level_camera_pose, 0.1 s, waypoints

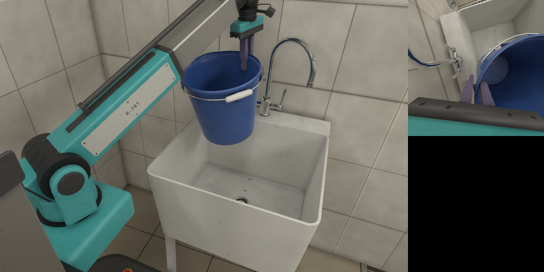R 160 369 1003, 8 100 4, -71 8 -70, 15. Camera 1483, 0 57 82, 100 0 0
R540592501508600504429508430015

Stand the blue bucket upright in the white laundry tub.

R549610484500600498416499446000
